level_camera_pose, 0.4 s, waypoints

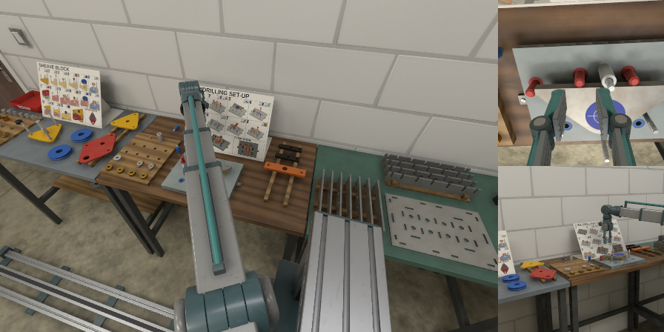R -215 642 781, 0 100 -1, 96 0 -29, 30. Base. Camera 786, 0 72 70, 100 0 0
R446661445500600499596500471030 B500500500

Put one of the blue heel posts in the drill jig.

R416660477498600494595500470034
